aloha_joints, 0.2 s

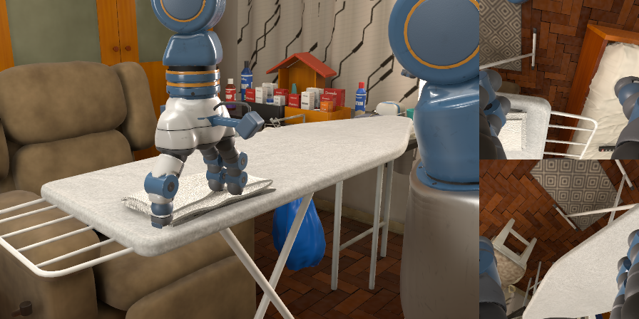R joints -23 35 6 101 -25 57 -46, 439 3 1092, 0 0 -100, 0 100 0, 115, tips 0 -72 116, 15 70 117, -15 70 117. L joints 56 -1 -31 142 -4 19 -116, 42 454 984, 0 0 -100, -84 54 0, 99, tips 0 62 116, 15 -60 117, -15 -60 118. Torso joints 246. Camera -496 401 1179, 96 0 -28, 0 -100 -1
[0.985, -0.012, -0.536, 2.470, -0.070, 0.332, -2.030, 0.87, 0.000, 0.062, 0.116, 0.015, -0.060, 0.117, -0.015, -0.060, 0.118, -0.400, 0.604, 0.105, 1.756, -0.439, 1.003, -0.800, 1.00, 0.000, -0.072, 0.116, 0.015, 0.070, 0.117, -0.015, 0.070, 0.117, 0.246]

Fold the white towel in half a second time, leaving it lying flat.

[1.000, -0.015, -0.562, 2.473, -0.029, 0.331, -2.174, 0.87, 0.000, 0.062, 0.116, 0.015, -0.060, 0.117, -0.015, -0.060, 0.117, -0.400, 0.604, 0.105, 1.756, -0.439, 1.003, -0.800, 1.00, 0.000, -0.072, 0.116, 0.015, 0.070, 0.117, -0.015, 0.070, 0.117, 0.246]
